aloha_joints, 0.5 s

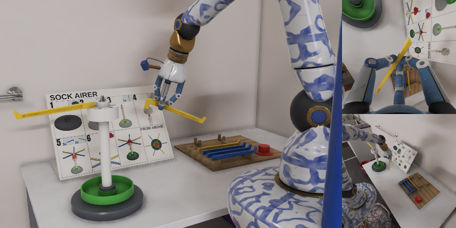R joints -29 9 -27 114 11 39 49, 524 46 1009, 35 7 -93, 56 -81 15, 2, tips 0 -14 146, 6 4 144, -4 4 145. Torso joints 491. Base. Camera -266 741 1217, 72 -66 -22, -68 -73 -1
[-0.510, 0.149, -0.477, 1.983, 0.198, 0.672, 0.859, 0.01, 0.000, -0.014, 0.146, 0.006, 0.004, 0.144, -0.004, 0.004, 0.145, 0.491, 0.000, 0.000, 0.000]

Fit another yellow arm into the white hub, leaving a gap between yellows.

[-0.746, 0.149, -0.392, 1.739, 0.060, 1.068, 1.524, 0.13, 0.000, 0.008, 0.133, -0.017, -0.010, 0.125, 0.021, -0.012, 0.122, 0.491, 0.000, 0.000, 0.000]
